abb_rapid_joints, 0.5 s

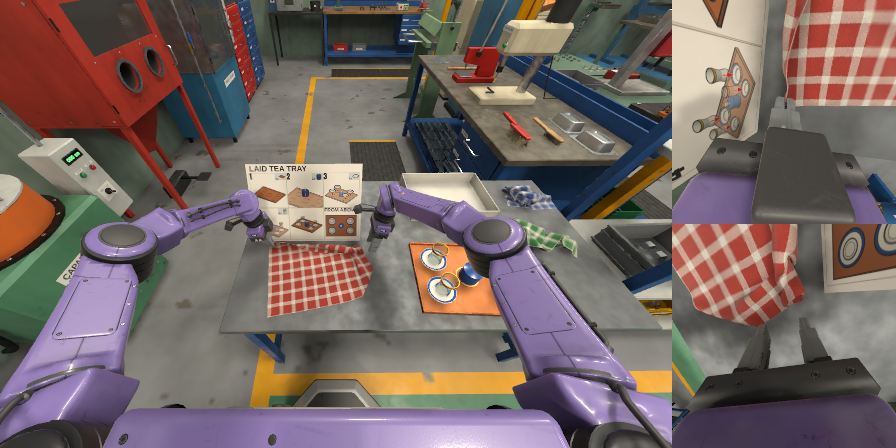R joints 85 13 58 44 104 82 -91, 601 -132 863, -18 18 -97, 98 0 -18, 42. L joints 87 30 57 55 -42 -67 -56, 617 251 849, 0 -17 -99, -100 -1 0, 2. Torso joints 829. Base. Head 0 50. Camera 128 0 1541, 64 0 -77, 0 -100 0
T_ROB_R: MoveAbsJ [84.9,12.8,57.8,44.1,103.7,81.6,-90.8], vmax, fine, tool0;
T_ROB_R: g_MoveTo 41.9;
T_ROB_L: MoveAbsJ [86.7,29.7,56.7,55.3,-41.7,-66.9,-55.7], vmax, fine, tool0;
T_ROB_L: g_MoveTo 1.8;
Set_torso [829.0];
Set_base [0.0,0.0,0.0];
Set_head [0.1,50.0];

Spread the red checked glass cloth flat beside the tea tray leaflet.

T_ROB_R: MoveAbsJ [97.4,19.1,52.1,69.1,92.5,70.8,-68.3], vmax, fine, tool0;
T_ROB_L: MoveAbsJ [86.6,29.8,57.0,55.4,-42.1,-66.9,-55.6], vmax, fine, tool0;
T_ROB_L: g_MoveTo 0.1;
